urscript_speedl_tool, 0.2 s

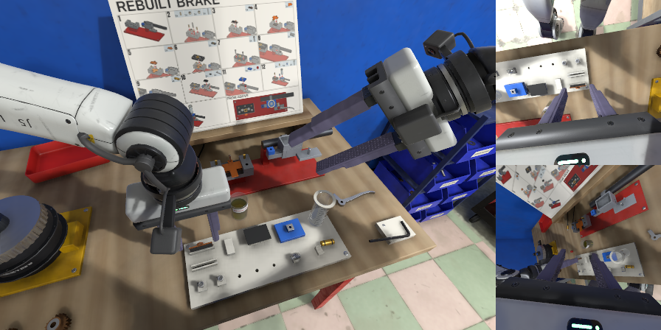R 101 263 264, -69 71 17, 69 71 -16, 64. L -94 408 187, -2 100 4, -96 -1 -28, 56. Base. Head 0 48. Camera 480, 0 74 67, 100 0 0

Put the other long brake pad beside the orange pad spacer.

speedl(in_tool([-0.002, 0.001, 0.000, 0.00, 0.00, 0.00]), a=5) # right
rq_move(127) # right
speedl(in_tool([0.003, -0.005, 0.016, 0.01, 0.00, -0.03]), a=5) # left
rq_move(144) # left
set_base([0.000, 0.000, 0.00])
set_head([0.00, 0.00])
